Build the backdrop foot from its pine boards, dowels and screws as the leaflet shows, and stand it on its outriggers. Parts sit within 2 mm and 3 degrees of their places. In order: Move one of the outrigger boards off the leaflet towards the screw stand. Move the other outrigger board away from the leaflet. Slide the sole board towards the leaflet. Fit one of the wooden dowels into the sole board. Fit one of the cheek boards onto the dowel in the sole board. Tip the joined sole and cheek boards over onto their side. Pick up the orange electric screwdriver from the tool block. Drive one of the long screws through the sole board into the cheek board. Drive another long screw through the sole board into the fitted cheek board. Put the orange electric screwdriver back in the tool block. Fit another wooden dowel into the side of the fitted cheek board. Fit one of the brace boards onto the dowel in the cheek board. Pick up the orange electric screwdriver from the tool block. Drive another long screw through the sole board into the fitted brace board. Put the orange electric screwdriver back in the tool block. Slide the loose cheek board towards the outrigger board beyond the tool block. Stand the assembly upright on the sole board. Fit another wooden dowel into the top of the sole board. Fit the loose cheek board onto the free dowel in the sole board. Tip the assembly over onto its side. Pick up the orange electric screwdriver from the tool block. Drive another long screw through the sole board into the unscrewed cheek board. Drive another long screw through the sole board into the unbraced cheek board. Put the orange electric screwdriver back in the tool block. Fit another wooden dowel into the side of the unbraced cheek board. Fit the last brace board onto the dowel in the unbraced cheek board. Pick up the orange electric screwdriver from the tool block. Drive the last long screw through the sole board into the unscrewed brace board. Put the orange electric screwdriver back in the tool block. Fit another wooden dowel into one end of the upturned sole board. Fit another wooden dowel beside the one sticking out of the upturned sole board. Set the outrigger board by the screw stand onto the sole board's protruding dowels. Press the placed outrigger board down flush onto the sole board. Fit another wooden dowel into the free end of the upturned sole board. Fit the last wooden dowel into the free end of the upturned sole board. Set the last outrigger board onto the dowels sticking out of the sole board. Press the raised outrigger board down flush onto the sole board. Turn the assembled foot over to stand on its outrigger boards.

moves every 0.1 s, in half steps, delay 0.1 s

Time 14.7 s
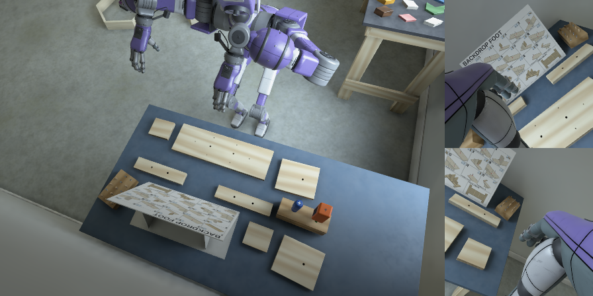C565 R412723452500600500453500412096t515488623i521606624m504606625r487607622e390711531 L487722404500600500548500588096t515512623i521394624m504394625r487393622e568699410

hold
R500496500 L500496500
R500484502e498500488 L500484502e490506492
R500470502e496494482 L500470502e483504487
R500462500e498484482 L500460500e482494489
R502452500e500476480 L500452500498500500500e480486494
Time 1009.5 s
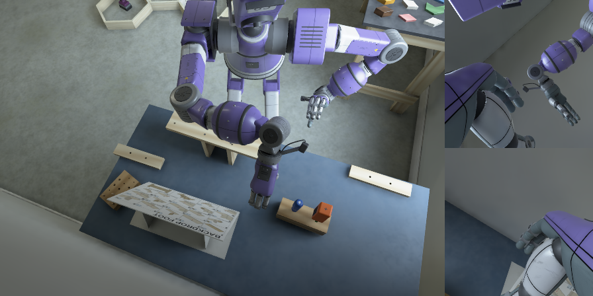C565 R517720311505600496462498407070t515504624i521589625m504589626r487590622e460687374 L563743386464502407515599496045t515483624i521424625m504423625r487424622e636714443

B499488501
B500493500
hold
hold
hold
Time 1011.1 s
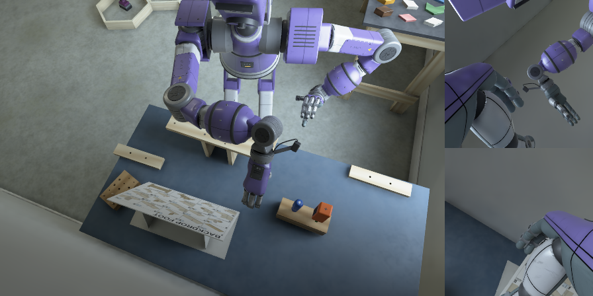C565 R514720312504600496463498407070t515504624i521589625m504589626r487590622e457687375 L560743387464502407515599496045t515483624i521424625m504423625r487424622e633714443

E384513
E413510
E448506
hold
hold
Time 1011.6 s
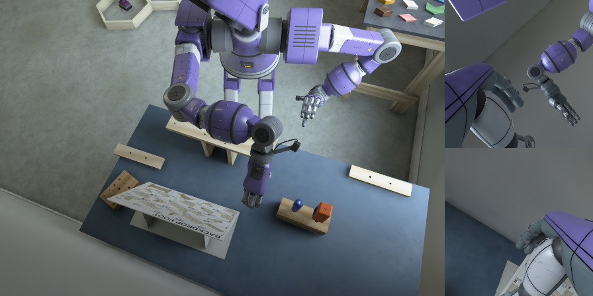C565 R514720312504600496463498407070t515504624i521589625m504589626r487590622e457687375 L560743387464502407515599496045t515483624i521424625m504423625r487424622e633714443

hold
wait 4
Rt499498500i499503500m500493498r500498500
Rt499493500i497509500m500473488r500482495
Rt500487500i496514499m501461470r502457476
Rt500486499i495513498m502465457r502456457
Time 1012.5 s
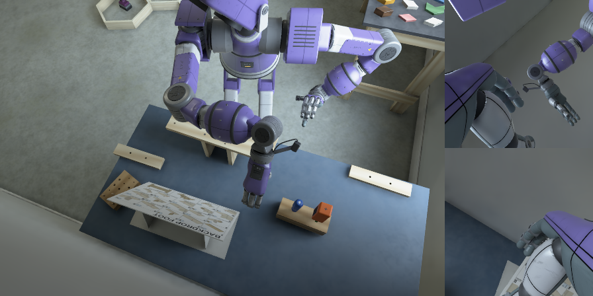C565 R514720312504600496463498407068t515500624i519596626m504570618r488577619e457687375 L560743387464502407515599496045t515483624i521424625m504423625r487424622e633714443

Rr500473453
hold
Rm500498493
Rm500500494r501500496
R497500503t500502501i500497501
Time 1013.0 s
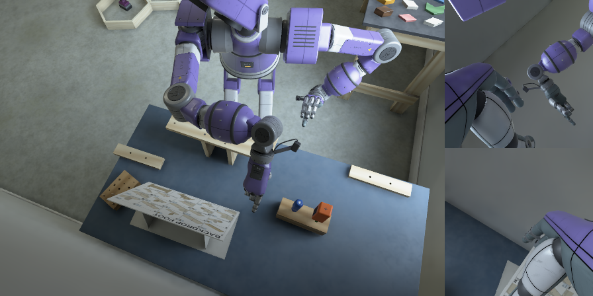C565 R514720312504600496463498407071t515488623i515606624m506543578r490541568e457687375 L560743387464502407515599496045t515483624i521424625m504423625r487424622e633714443

R486504509t500508501i500491502
R468508516501500501500t500512501i500489501
R444512530t500513501i500488500
R429514540501500501500i500488493
R419516545502498504500i500487485
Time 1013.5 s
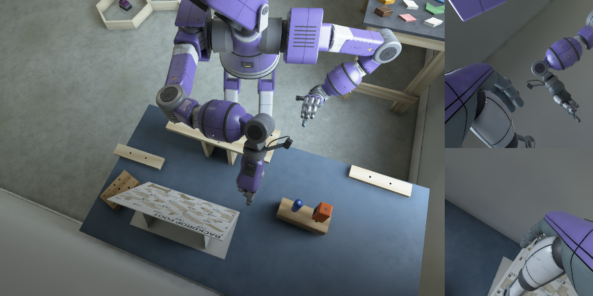C565 R505722317504600496463498407051t515502627i515591625m506544574r490541567e444690376 L560743387464502407515599496045t515483624i521424625m504423625r487424622e633714443

R414518548t500501498i501488484e407510528
R415520549503500503500t500505493i501490489e415510532
R415520549504500504500t500509486i501490496e418510538
R416518548t500510483i501490499
R414518548503500503500t501510487i501490500
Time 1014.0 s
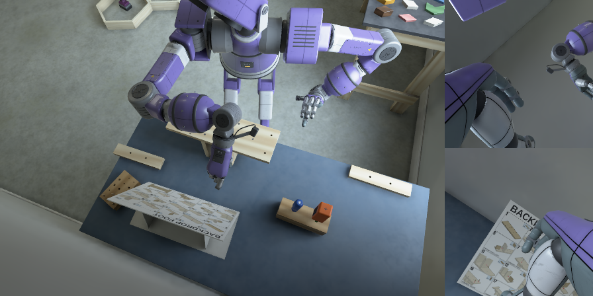C565 R481727331501600497464498407031t515512615i517572608m506544574r490541567e419694387 L560743387464502407515599496045t515483624i521424625m504423625r487424622e633714443

R416518548503498506500t502510494i501495500
R415520549t502510498i501496500
R415520549503500503500t501511500i500498500e428504570
R415518546503500503500
R412520543502500504500t500498500i500498500r500500499
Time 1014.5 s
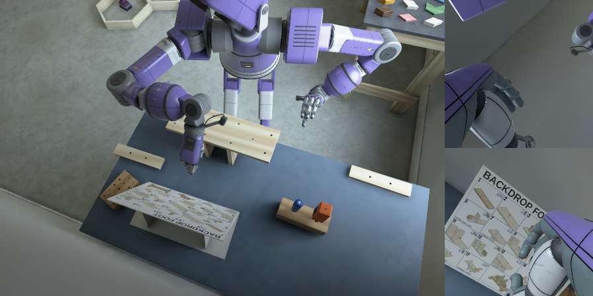C565 R458732344498600499465498407011t517527607i518564608m506544574r490541567e399696405 L560743387464502407515599496045t515483624i521424625m504423625r487424622e633714443

R410524536503498506500t500498499i501496499m500500498r500500498
R409528527t500501500i500499500m500500501r500499500
R409530518503500503500i500501500m500500501
R408532512503500506500r500500501
R407534511503500506500t500502500
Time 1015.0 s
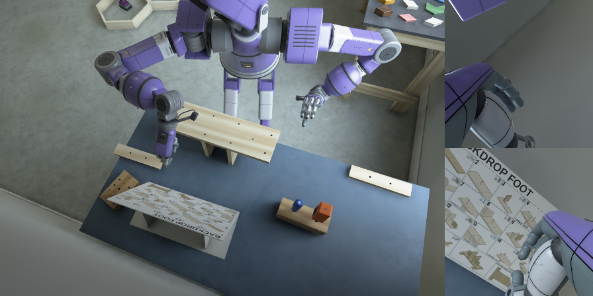C565 R433739352494600501465499406009t517529607i518563608m506544574r490540566e387699428 L560743387464502407515599496045t515483624i521424625m504423625r487424622e633714443

R408534510502498504500
R406534513502498504500
R407532511502500504500
R404532511500500506500
R407534511500498506500
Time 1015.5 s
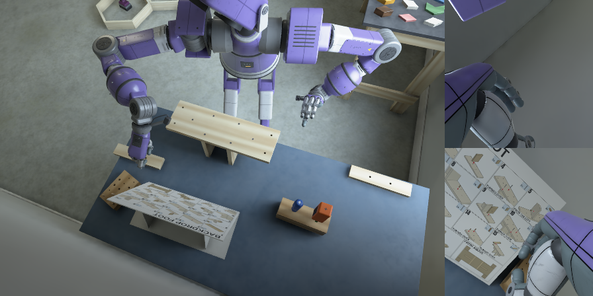C565 R407749355489599503467499406008t517531607i518563608m506544574r490540566e383698446 L560743387464502407515599496045t515483624i521424625m504423625r487424622e633714443

R410534511502498504500
R410532511502500504500
R407532511502500504500
R406534513502500504500
R411534507502498504500
